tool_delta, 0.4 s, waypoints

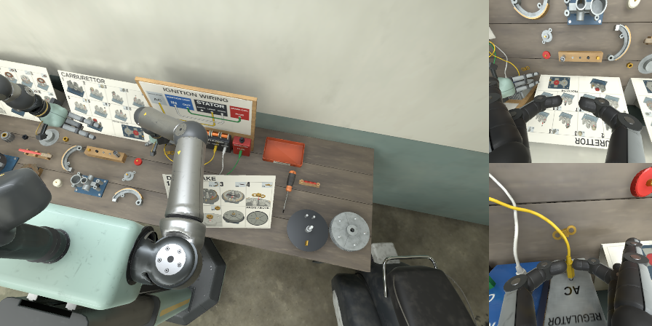R -368 1144 569, -4 99 15, -98 -6 17, 6, tips 0 -14 128, 23 88 141, 0 10 131, -23 78 145. L -649 904 519, 11 99 12, -96 7 28, 23, tips 0 21 129, 23 -103 129, 0 -19 131, -23 -103 129. Base. Camera 1208, 0 93 38, 100 0 0

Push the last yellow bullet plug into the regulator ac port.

R494499501500500500494t500507496i500501500m500489493r500500500 L501500500501501500501t500500501i500500500m500500500r500500500 B500500500
